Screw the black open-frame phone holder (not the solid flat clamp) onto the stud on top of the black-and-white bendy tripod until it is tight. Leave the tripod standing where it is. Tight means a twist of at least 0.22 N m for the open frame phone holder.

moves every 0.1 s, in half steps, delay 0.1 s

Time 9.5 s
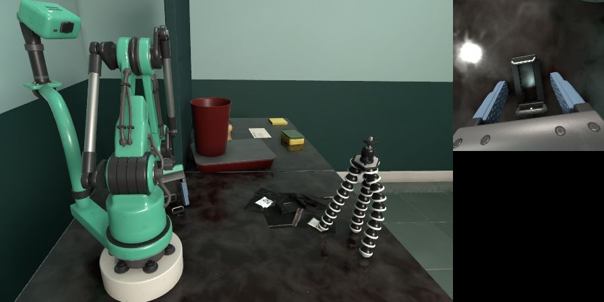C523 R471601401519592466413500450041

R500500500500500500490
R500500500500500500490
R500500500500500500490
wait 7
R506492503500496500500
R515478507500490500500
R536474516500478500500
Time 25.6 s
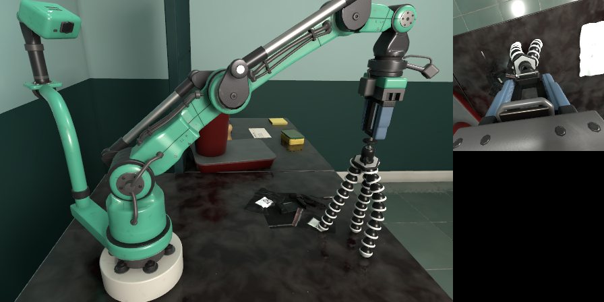C523 R569540373501600500500500400037

hold
R500504500
R500506500
R500506500
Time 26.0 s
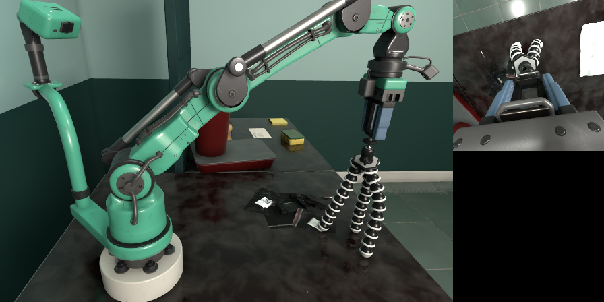C523 R569541373501600500500500400037

R500506500
R500500500
hold
hold
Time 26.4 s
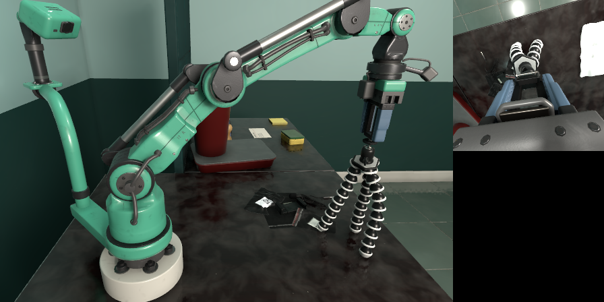C523 R569541373501600500500500400037

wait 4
R500502500
hold
R500504500
R500504500500504502500
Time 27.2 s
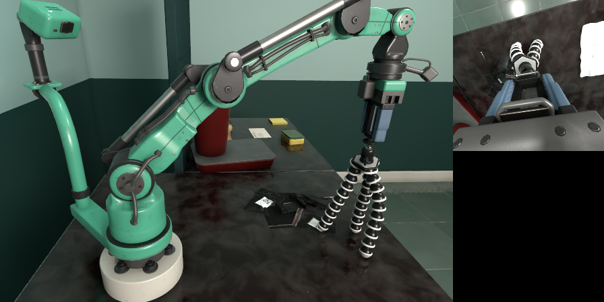C523 R569542373501600500500500400037

R502504500500540502500
R500504500500578502500
R500504500500578500500
R500504500500556500500
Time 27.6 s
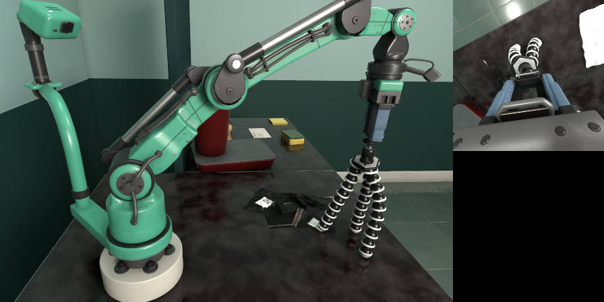C523 R569542373501600500473500404037

R500504500500540500500
R500504500500538500500
R502504500500536502500
R502504500502538502500
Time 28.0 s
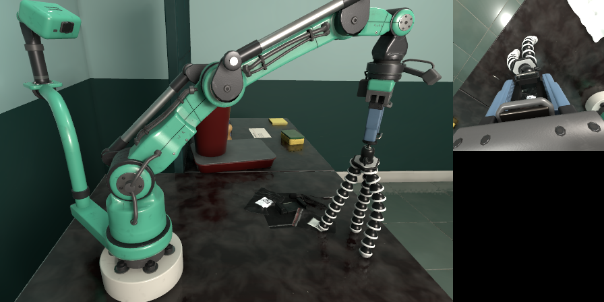C523 R569542373502600500442501418037

R500504500502560500500
R500504500502586500500
R500504500502582500500
R502504500500556500500
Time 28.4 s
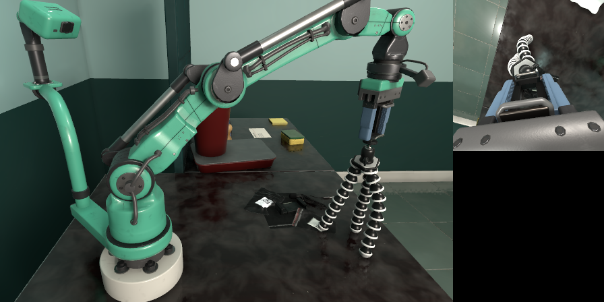C523 R569542373501600500410501457037

R502504500500540500500
R502504500500538500500
R500502500502538500500
R500502500502538500500
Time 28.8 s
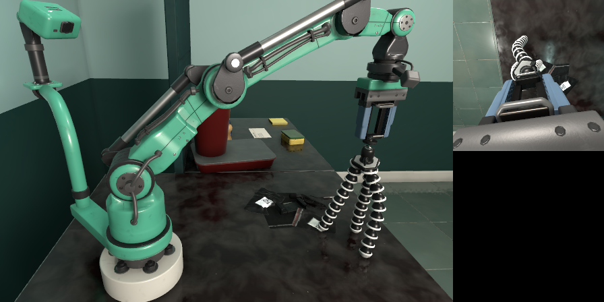C523 R569542373501600500402501482037

R502504500500556500500
R502504500502584500500
R502504500502604500500
R502504500502608500500
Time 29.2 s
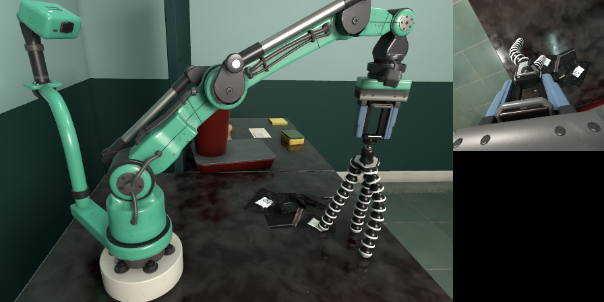C523 R569542373501600500406501533037

R500504500500610500500
R500504500500610498500
R502502500500612498500
R502502500502608500500
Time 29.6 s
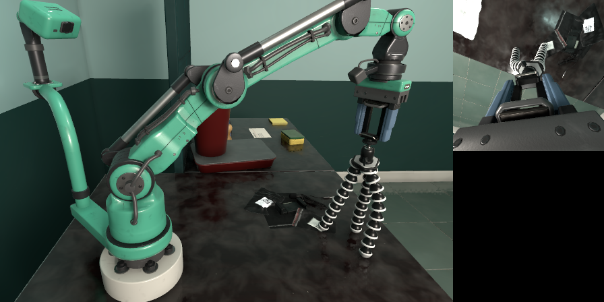C523 R569542373501600500449501586037

R502504500500610500500
R502504500500610498500
R502504498500612498500
R502504498500612500500
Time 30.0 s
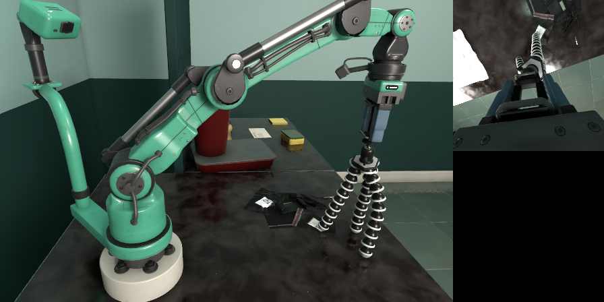C523 R569542373501600500524500597037

R502504500500608500500
R500502500500608500500
R500504500500610500500
R500504498500610500500
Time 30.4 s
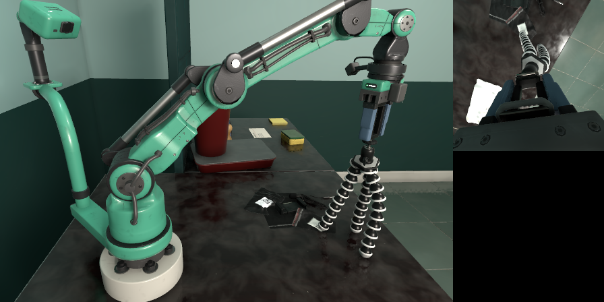C523 R569542373501600501591499542037

R502504498500608500500
R502504500500608500500
R500504500500610500500
R500504500500610500500
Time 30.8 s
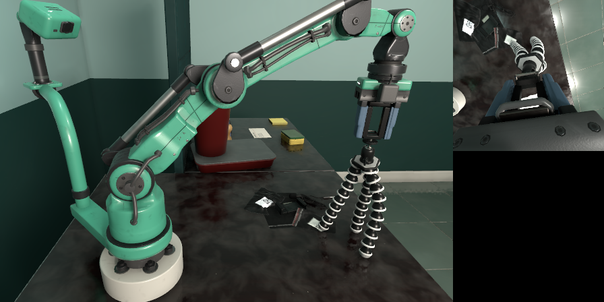C523 R569542373501600501597499476037

R500504500500610500500
R502504500500608502500
R502504500500578502500
hold
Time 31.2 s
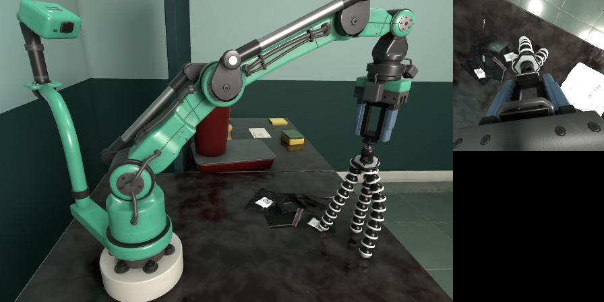C523 R569542373501600500552500414037

R500504500500510500500
hold
hold
R500498500
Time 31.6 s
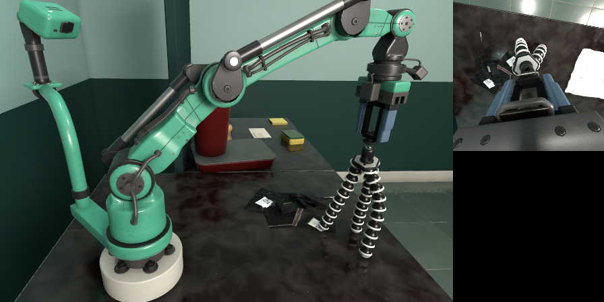C523 R569542373501600500537500407037

R500492498
R497492491
R495494485
R495498481
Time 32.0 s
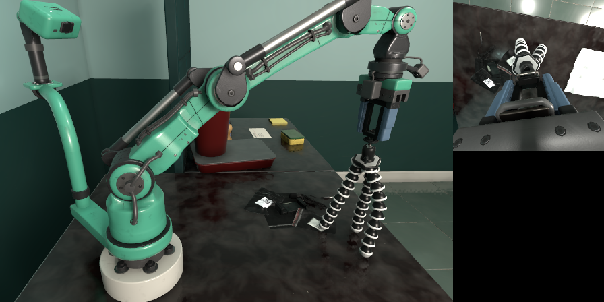C523 R569541372501600500537500407037

R495498481
R493498483
R493498483
R496502489
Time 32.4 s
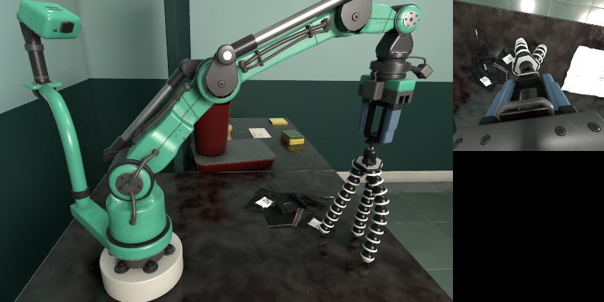C523 R568541368501600500537500407037

R499504496
R500504500
R500504500
hold
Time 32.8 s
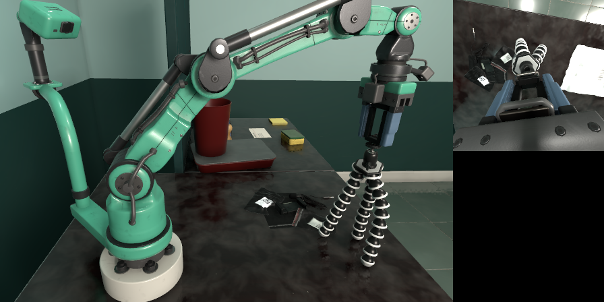C523 R567542367501600500537500407037

hold
R500498500500500500519
hold
R500498500
R500498500500494500500
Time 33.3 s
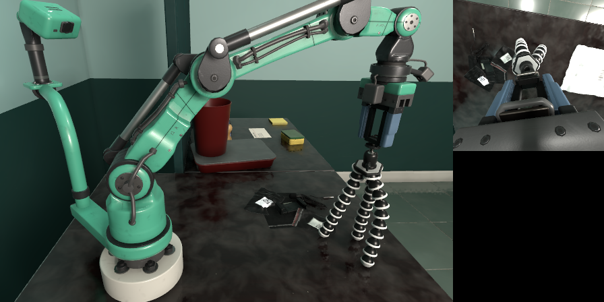C523 R567542367501600500537500407047

R500498500500456500500
R500500500498416502500
R500500500498396502500
R500500500500394500500
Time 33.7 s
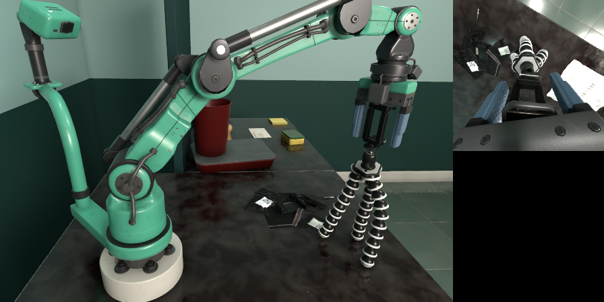C523 R567541367501600500576499435056

R500500500500392500500
R500500500498392500500
R500500500498392500500
R500500500500392500500
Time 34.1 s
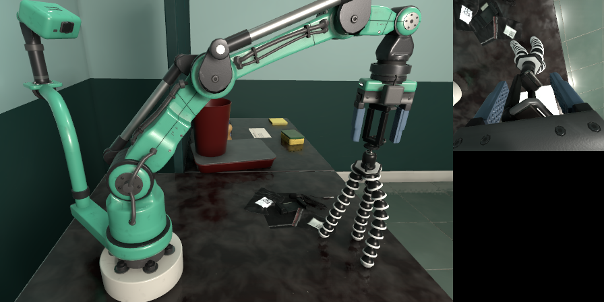C523 R567541367501600500600499499056

R500500500500394502500
R500500500498392502500
R500500500498392500500
R500500500500392500500
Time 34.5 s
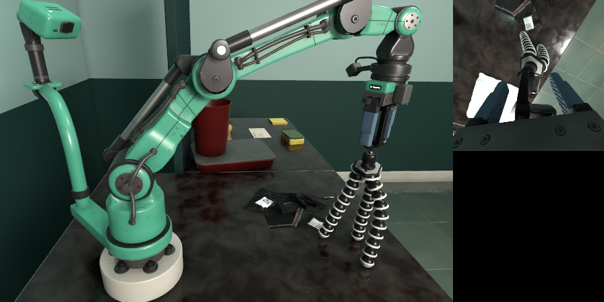C523 R567541367501600500572500570056

R500500500500392500500
R500500500498392500500
R500500500498394500500
R500500500498400502500
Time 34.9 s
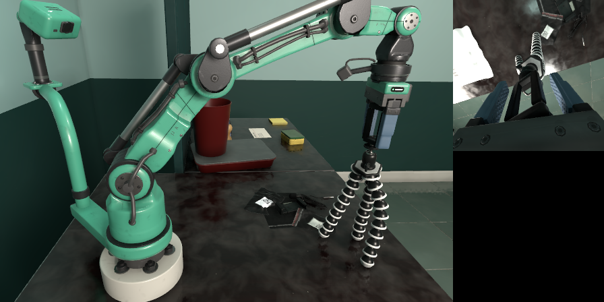C523 R567541367501600500491500600056

R500500500500436502500
R500500500500474500500
hold
hold
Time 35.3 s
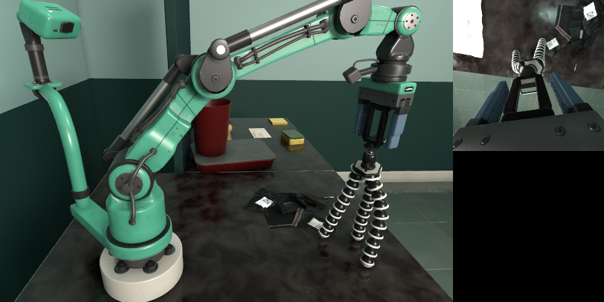C523 R567541367501600500463501593056

R500500500500500500460
R498502500500500500460
R496504499500500500460
hold
hold
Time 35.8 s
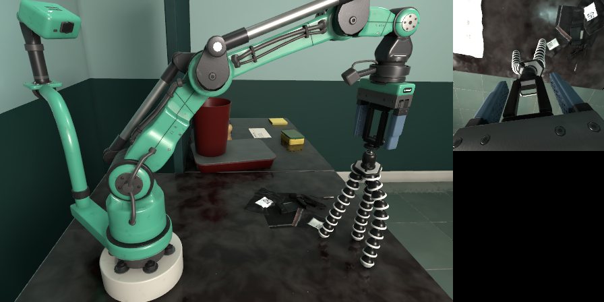C523 R567542367501600500463501593047

R500500500500500500463
hold
R500502500
R500504500500508500500
R500506500500544500500
R500506500502584500500
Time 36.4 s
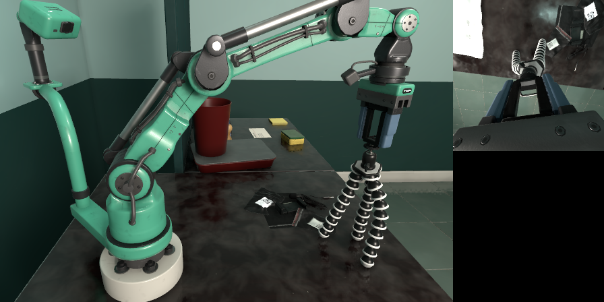C523 R567542367501600500465501594037

R500504500502604500500
R500504500500610500500
R500504500500608500500
R500502500502610500500
